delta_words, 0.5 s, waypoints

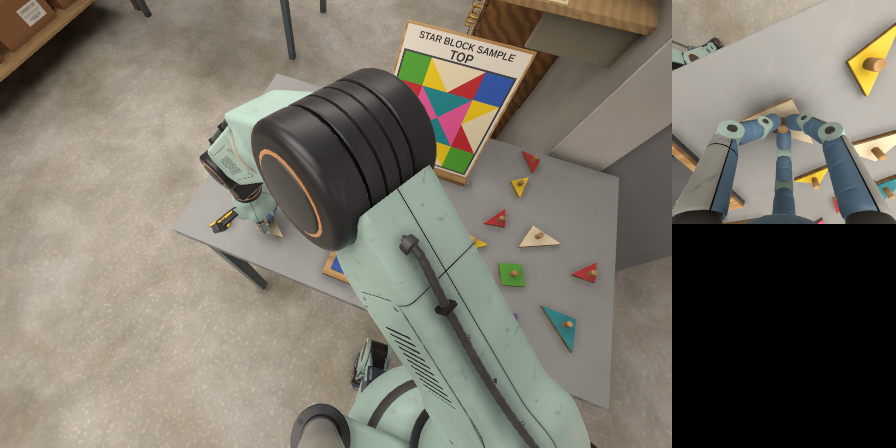R -176 678 299, 1 100 0, -30 0 95, 8, tips 0 -13 146, 9 5 146, -11 6 146. Base. Head 21 67. Camera 714, 0 92 39, 100 0 0

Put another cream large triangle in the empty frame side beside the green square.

R right 37 up 48 near 3 ccw 21 close 8t500511495i487493492m513493492 B500500500
